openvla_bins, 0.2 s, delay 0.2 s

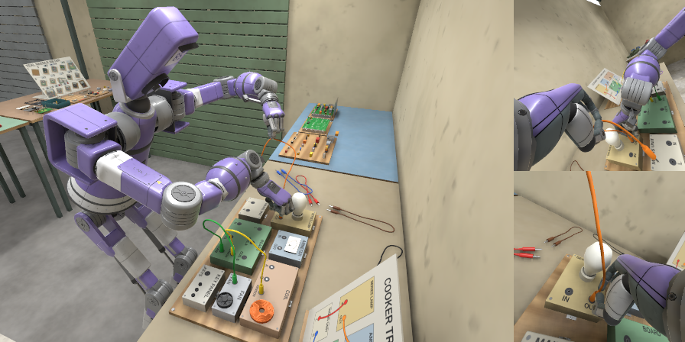R 84 148 1011, 9 82 56, 86 21 -46, 0, tips 17 36 105, 19 56 107, 7 43 67, -10 41 59. L 55 -109 1015, 8 99 13, -20 -11 97, 0, tips 17 -40 107, 19 -53 108, 6 -45 63, -10 -43 56. Base. Camera 694, 1 -86 -50

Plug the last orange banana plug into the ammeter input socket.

124 119 115 128 128 128 39 128 128 128 128 128 128 128 128 130 128 128 128 133 133 104 128 111 121 0 128 128 128 128 128 128 128 128 128 128 128 128 128 128 128
